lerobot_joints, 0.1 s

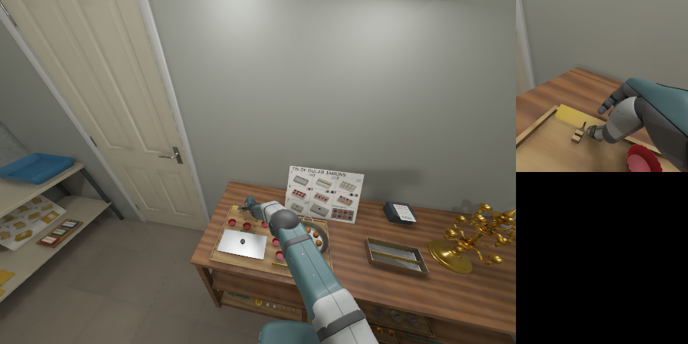R joints -31 81 58 -13 39, 711 428 27, 12 51 -85, 99 1 15, 16, tips 16 25 125, 15 68 125, 7 43 74. Torso joints 747. Base. Camera 22 191 890, 76 16 -62, 21 -98 0
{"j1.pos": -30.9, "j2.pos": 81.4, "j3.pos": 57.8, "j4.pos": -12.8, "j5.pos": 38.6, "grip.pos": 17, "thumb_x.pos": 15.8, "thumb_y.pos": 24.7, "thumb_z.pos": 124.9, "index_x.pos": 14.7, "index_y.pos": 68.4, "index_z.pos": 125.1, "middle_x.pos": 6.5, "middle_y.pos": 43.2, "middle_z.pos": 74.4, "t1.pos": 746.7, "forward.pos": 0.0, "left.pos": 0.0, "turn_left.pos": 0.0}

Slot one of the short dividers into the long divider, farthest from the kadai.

{"j1.pos": -30.9, "j2.pos": 81.5, "j3.pos": 57.4, "j4.pos": -10.8, "j5.pos": 38.6, "grip.pos": 8, "thumb_x.pos": 14.0, "thumb_y.pos": 31.8, "thumb_z.pos": 124.0, "index_x.pos": 14.7, "index_y.pos": 64.8, "index_z.pos": 125.1, "middle_x.pos": 6.5, "middle_y.pos": 43.1, "middle_z.pos": 74.4, "t1.pos": 746.5, "forward.pos": 0.0, "left.pos": 0.0, "turn_left.pos": 0.0}
